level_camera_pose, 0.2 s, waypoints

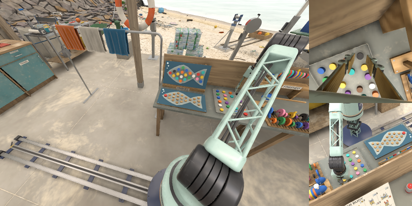R 875 714 836, 0 100 0, 72 0 -69, 46. Base. Camera 772, 0 73 68, 100 0 0
R719678459500600500572500431046 B500500500

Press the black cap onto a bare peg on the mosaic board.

R719679459500600500572500431046
